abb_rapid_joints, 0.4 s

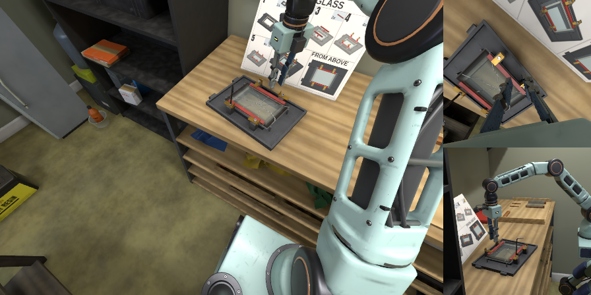R joints -18 38 17 69 -11 75 -18, 550 273 972, 0 -1 -100, 79 -62 0, 27. Torso joints 271. Base. Head 30 58. Camera -20 170 1392, 46 27 -85, 51 -86 0
MoveAbsJ [-18.0,37.6,16.8,69.0,-10.9,75.2,-17.5], vmax, fine, tool0;
g_MoveTo 27.1;
Set_torso [270.8];
Set_base [0.0,0.0,0.0];
Set_head [30.4,58.1];

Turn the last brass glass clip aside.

MoveAbsJ [-26.8,43.5,8.3,57.9,-6.1,79.4,22.8], vmax, fine, tool0;
Set_base [0.0,-0.2,0.0];
